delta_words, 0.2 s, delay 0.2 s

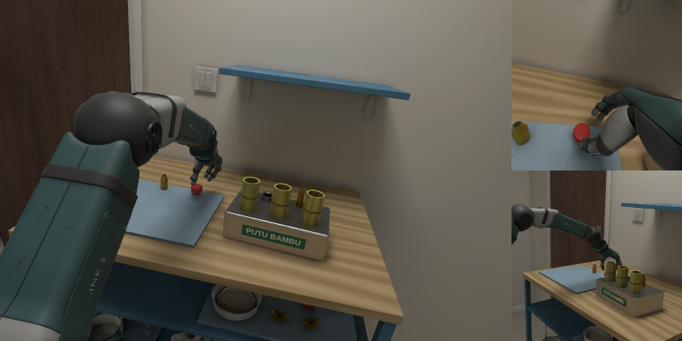R -124 389 849, -32 92 22, 57 0 82, 46, tips 15 17 125, 24 78 125, 7 78 125. Camera 458, 4 37 93, 99 -12 0

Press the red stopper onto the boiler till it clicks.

R left 10 down 28 away 6 ccw 1 open 2t500499500i500501500m500501500
